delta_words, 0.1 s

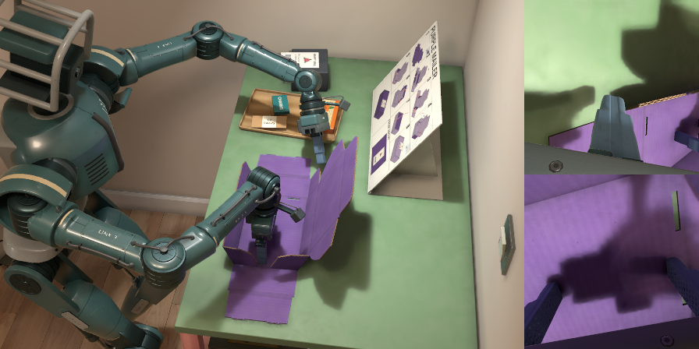R -31 1376 1098, 1 100 0, -17 0 -99, 106. L 115 1344 1345, 14 75 -65, -33 -58 -74, 0. Base. Camera 1391, -2 72 69, 100 3 0

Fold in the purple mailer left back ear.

R down 12 tipaway 1 L right 24 down 1 near 9 tipnear 2 ccw 1 tipright 3 B500500500
